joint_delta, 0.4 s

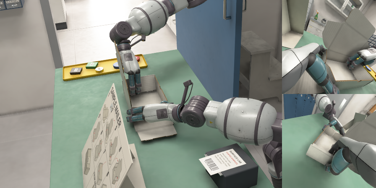R joints 51 54 -53 82 102 -65 -70, 650 -324 888, 1 5 -100, 17 98 5, 26, tips 22 36 152, 30 81 154, 5 83 154. L joints 41 28 -58 92 55 -22 58, 656 -126 893, -9 -87 -48, -99 10 0, 119, tips 22 20 147, 29 -141 144, 6 -140 149. Torso joints 565. Base. Camera 1037 1036 1675, -25 -83 -50, -94 34 -9

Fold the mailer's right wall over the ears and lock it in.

R491502510493520500480478t501514497i500492498m500495499 L505499495498508496498500t499484504i501505502m499517503 B500500500
